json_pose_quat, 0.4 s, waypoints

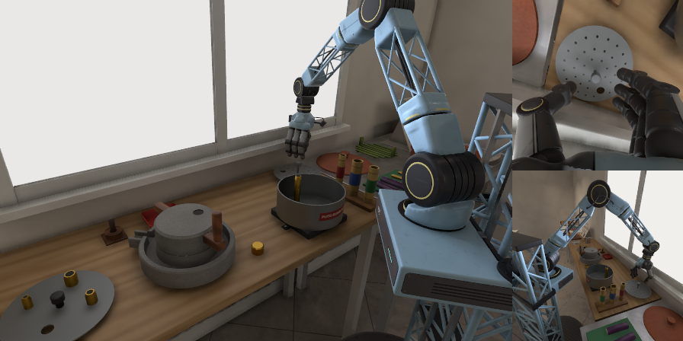R 446 -559 137, 1 6 -100, 31 95 6, 67, tips 0 -50 176, 30 41 178, 0 41 178, -30 41 178. Camera 362 797 657, 19 -89 -42, -98 -21 2
{"arm": {"position": [0.446, -0.559, 0.137], "rotation": [0.002, 0.156, 0.987, 0.029], "gripper": 0.067, "thumb": [0.000, -0.050, 0.176], "index": [0.030, 0.041, 0.178], "middle": [0.000, 0.041, 0.178], "ring": [-0.030, 0.041, 0.178]}}

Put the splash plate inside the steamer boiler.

{"arm": {"rotation": [0.002, 0.155, 0.987, 0.028], "gripper": 0.060, "thumb": [0.000, -0.045, 0.176], "index": [0.030, 0.040, 0.178], "middle": [0.000, 0.040, 0.178], "ring": [-0.030, 0.040, 0.178]}}
